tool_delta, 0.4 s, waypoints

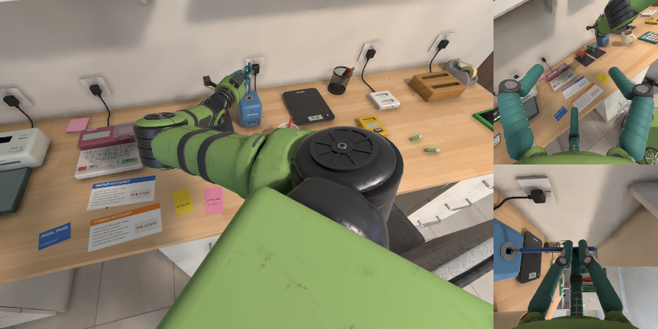R 3 446 706, 46 -1 89, -45 -86 23, 12. L -381 287 50, 23 25 94, 97 -14 -20, 102. Camera 1416, 0 81 58, 100 0 0

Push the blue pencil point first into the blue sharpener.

R510483500500500500488 L500500500
